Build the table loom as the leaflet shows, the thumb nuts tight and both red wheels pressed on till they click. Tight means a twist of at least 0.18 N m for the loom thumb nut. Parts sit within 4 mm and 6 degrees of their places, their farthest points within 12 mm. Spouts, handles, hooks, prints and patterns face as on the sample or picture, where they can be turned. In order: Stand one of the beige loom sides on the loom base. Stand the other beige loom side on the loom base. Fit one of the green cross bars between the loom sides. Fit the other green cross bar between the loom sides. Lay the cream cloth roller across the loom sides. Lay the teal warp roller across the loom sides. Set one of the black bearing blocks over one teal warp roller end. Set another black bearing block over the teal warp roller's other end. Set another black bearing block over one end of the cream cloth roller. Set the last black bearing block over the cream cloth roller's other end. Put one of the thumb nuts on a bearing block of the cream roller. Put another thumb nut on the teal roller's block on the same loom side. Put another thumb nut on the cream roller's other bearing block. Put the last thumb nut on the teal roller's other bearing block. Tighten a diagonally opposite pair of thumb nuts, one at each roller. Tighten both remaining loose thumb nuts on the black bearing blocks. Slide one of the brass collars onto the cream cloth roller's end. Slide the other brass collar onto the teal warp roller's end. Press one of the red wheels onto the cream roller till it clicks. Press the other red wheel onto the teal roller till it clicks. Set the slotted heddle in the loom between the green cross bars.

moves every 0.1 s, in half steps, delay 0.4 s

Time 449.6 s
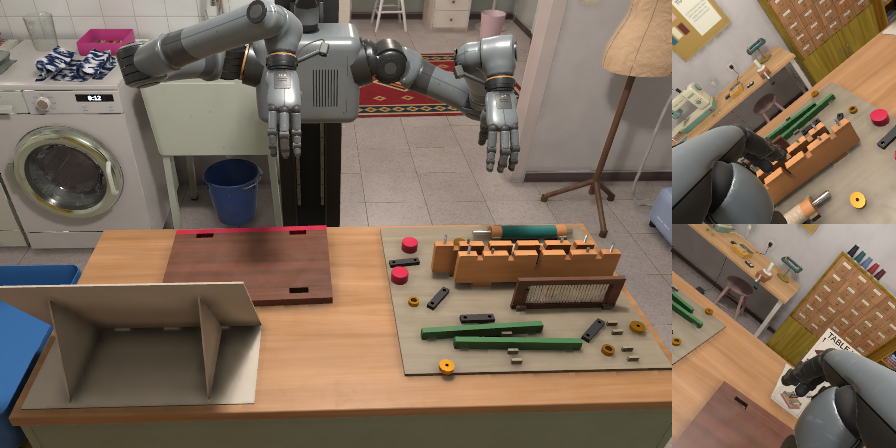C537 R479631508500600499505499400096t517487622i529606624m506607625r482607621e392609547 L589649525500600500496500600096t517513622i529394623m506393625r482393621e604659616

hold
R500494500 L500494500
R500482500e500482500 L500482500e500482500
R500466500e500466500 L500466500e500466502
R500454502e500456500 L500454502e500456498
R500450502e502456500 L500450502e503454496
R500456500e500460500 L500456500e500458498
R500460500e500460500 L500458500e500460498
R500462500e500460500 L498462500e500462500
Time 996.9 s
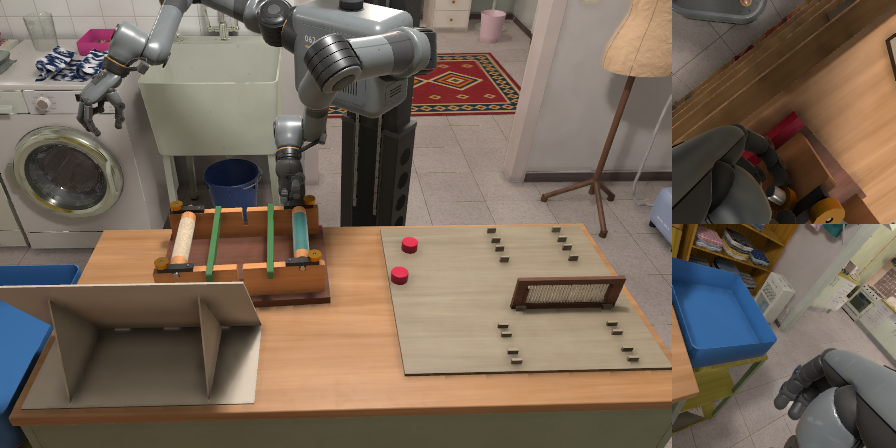C537 R358652559500600499419499441038t517520623i526574625m506574624r487540566e397592663 L479686520509505401500400495012t517474607i526436609m506455564r486457556e499594513

Lm500499504r500500504
Lm500499502
Lr500500502
Lm500500501
Lm500500501
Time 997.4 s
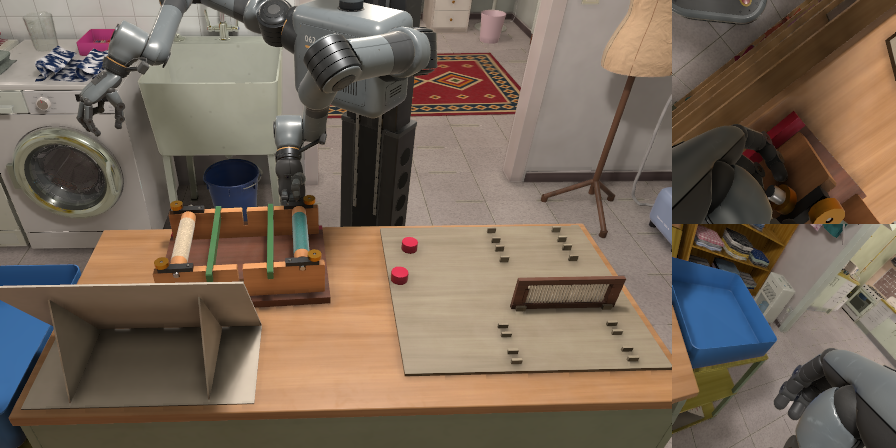C537 R358652559500600499419499441038t517520623i526574625m506574624r487540566e397592663 L479686520509506401500400494021t517480608i526429609m506457573r487460565e499594513

L499496515
L496490536
L496484542
L496482536
L499486523
L500494508
L500498500
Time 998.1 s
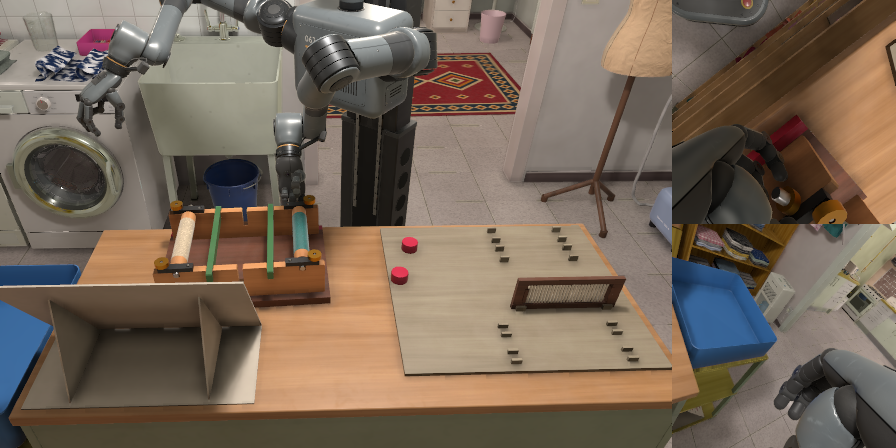C537 R358652559500600499419499441038t517520623i526574625m506574624r487540566e397592663 L479685524509506401500400494021t518479608i526429609m506456575r487460567e498595514

R500500500
hold
Lt500501502i500498503m500500502
Lt499507509i501489511m500498515
Lt499519515i502476516m500484536
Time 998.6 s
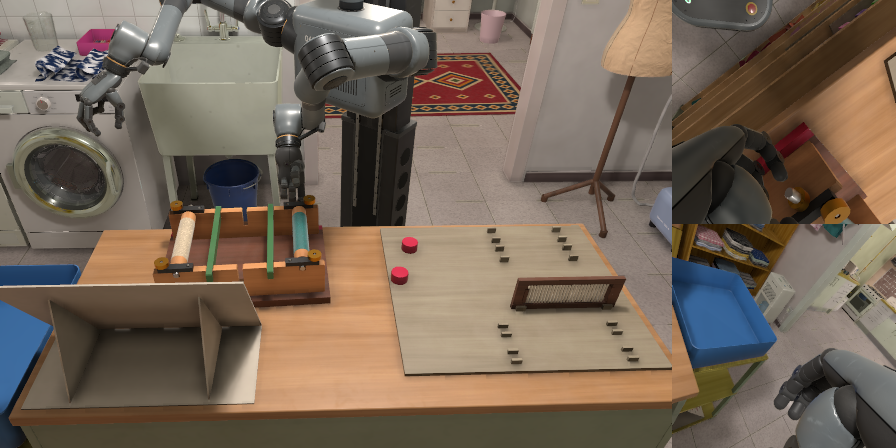C537 R358652559500600499419499441038t517520623i526574625m506574624r487540566e397592663 L479683529509506401500400494021t518479608i526429609m506456575r487460567e496594516

Lt500528513i502470511m500453546
Lt500525506i502480504m500441534
Lt501515500m500456514
Lt500507498i500497499m500475501
hold
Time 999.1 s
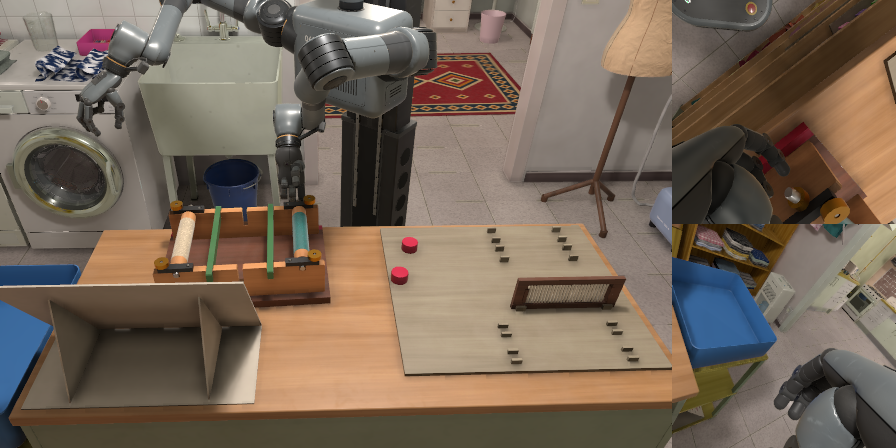C537 R358652559500600499419499441038t517520623i526574625m506574624r487540566e397592663 L479682529509505401500400495044t516491620i528410624m506451600r487460567e496594516

hold
hold
hold
hold
hold
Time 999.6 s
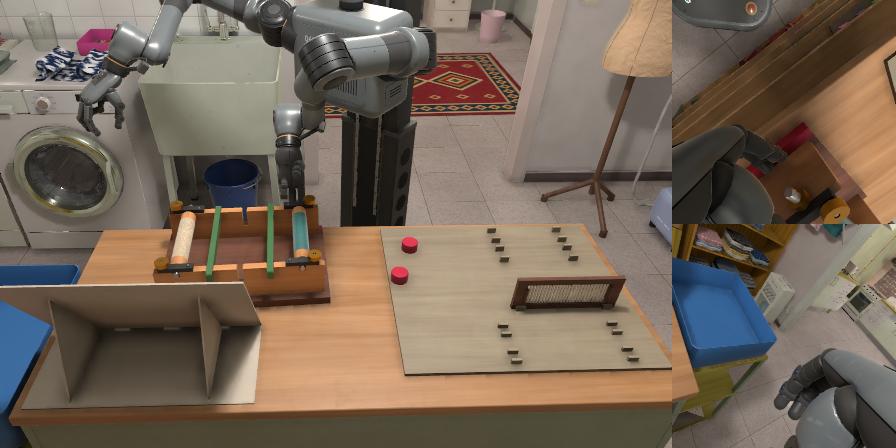C537 R358652559500600499419499441038t517520623i526574625m506574624r487540566e398592663 L479682529509505401500400495096t517512622i529395624m506394625r487460567e496594516

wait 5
L500470500t500489502i500504501m500504500
L501436498500500502500t500484502i499509501m500509500
L503412487505496505500t500483502i499512501m500512500
L505406478508494506500t500487500i499510499m500512500
L505432478507494504500t500489500i500497500m500512500
L504470483505496503500t500494500m500512500
R500500498 L503488487503496503500t500494500i500501500m500499500
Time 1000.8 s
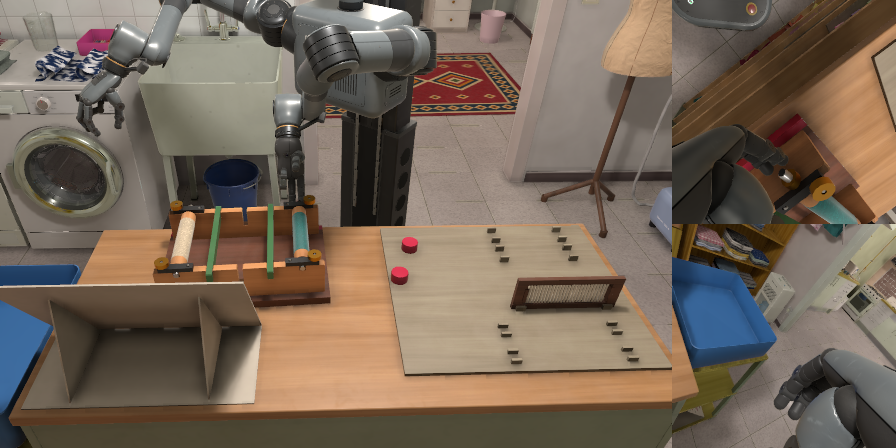C537 R358652559500600499419499441038t517520623i526574625m506574624r487540566e397592663 L479673529509507401501400493085t517501624i528400625m506399625r487460567e499590514

R498500500 L500490490503496503500t500491500i499512500m500499500r500500499
L501490489505496503500t500499500i500503499m500504500r500501500
L503490489505498503500i500502499m500505500r500501500
L503490487505498503500i500505500m500505500r500500501e523486492
L503490487505496505500i499512500m500503500r500499500e523486494
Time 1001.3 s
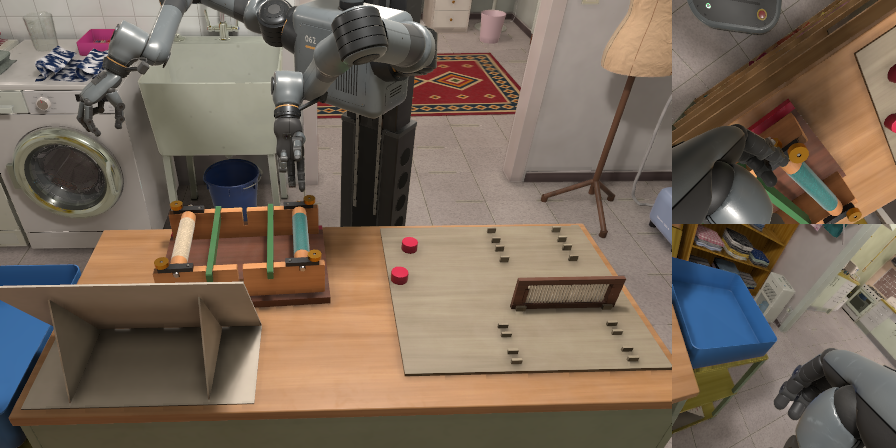C537 R358652559500600499419499441038t517520623i526574625m506574624r487540566e397592663 L480661524513513402506401487064t517488624i528404626m506412625r487460567e512579508

L503490489505496503500t500498500i500501500m500502500e521486495
L500496498506502501500t500491499i501500500m500505499r500500498e498436535
L498500500506504501500t500501500i500502500m500501500r500501500e477372600
L503488489505496503500t500499500i500504500m500502500r500501500e479348649
L509484479507490504500t500505500i500505499m500498500r500500501e490360684
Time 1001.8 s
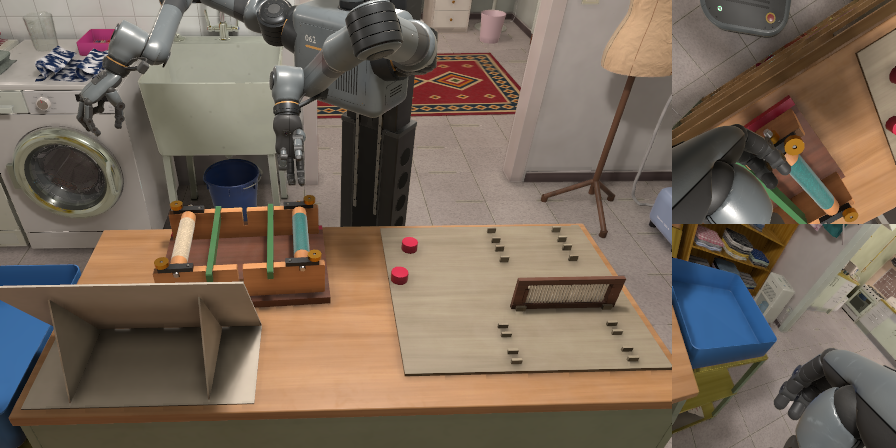C537 R358652559500600499419499441038t517520623i526574625m506574624r487540566e397591663 L481658521515519403510402483055t517488624i527415625m506417625r487460567e519576506

L511486470511490510500t500503500i500503500m500499500e496396695
L510488467514490513500e503438664
L510488467515490513500e509470605
L508492467515492511500e515484552
L511494469517492510500e520490514
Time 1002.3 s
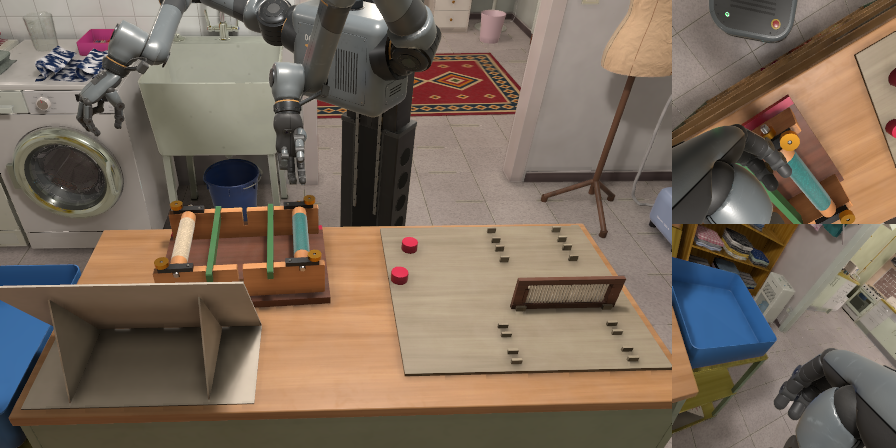C537 R358652559500600498419499441038t517520623i526574625m506574624r487540566e397591663 L482657517518524405512403478051t517486624i527417625m506419624r487460567e515546536

L514498466519490512500e526490487
L518500463520488514500e559494413
L519502460520488514500e604512338
L526506455522486515500e638542318
L537512450525486517500e653570345
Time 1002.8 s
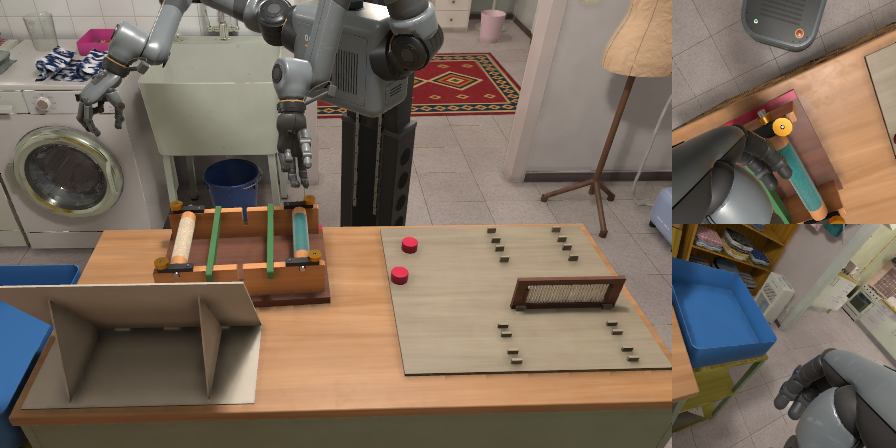C537 R358652559500600499419499441038t517520623i526574625m506574624r487540566e397591663 L485655508523540411526410466053t517488624i527418625m506419624r487460567e518536562

L544514452525484519500e651584387
L549516455530480520500e650594424
L556522453534478522500e650604455
L565534453537478526500e642610482
L571540456537476526500e629612503
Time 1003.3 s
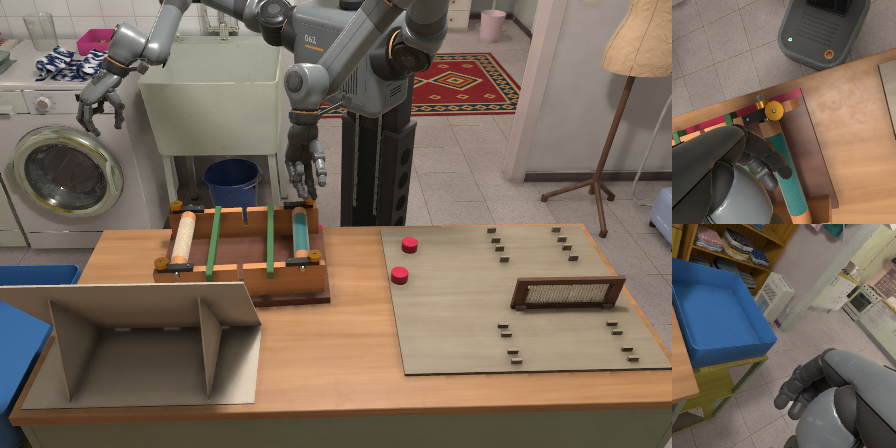C537 R358652558500600499419499441038t517520623i526574625m506574624r487540566e397591663 L493658497526562426543424452053t517488624i527419625m506419624r487460567e548544525

L577546461537476526500e611604522
L583550467537476526500e589584536
L588556474537476524500e565562538
L590564480537478524500e540538529
L584568483534480522500
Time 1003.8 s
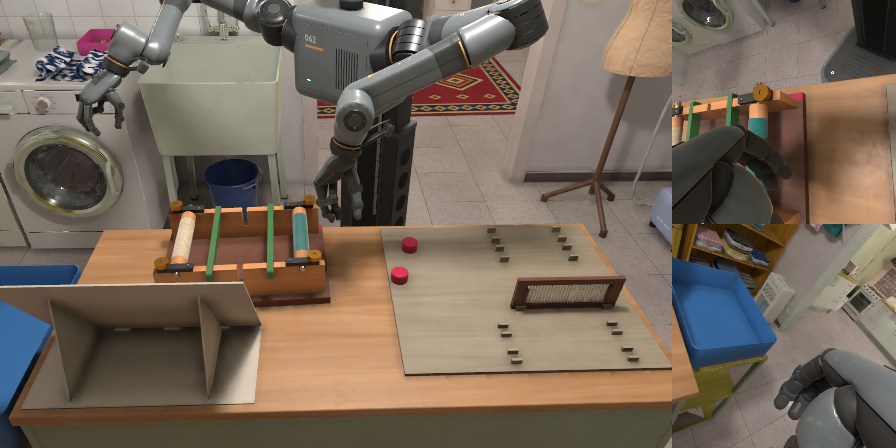C537 R358652559500600498419499441038t517520623i526574625m506574624r487540566e397591663 L510667486521588457569455443053t517488624i527419625m506419624r487460567e587573515

L575570488530482520500
L552562493520488514500e491504482
L526546498510494506500
L513534503505498503500
L505514503
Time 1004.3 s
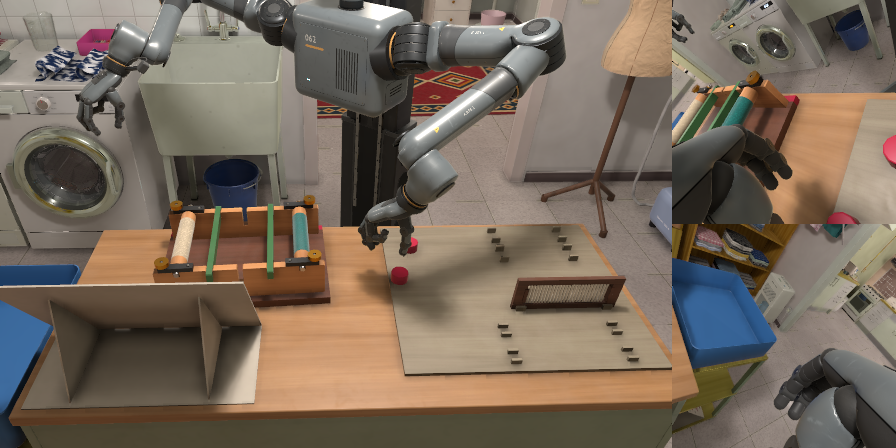C537 R358652559500600498419499441038t517520623i526574625m506574624r487540566e397591663 L533685481505600492587492451053t517488624i527419625m506418624r487460567e603588522

hold
hold
L500518502502500500500
L500536502503500497500
L500540502e485512479
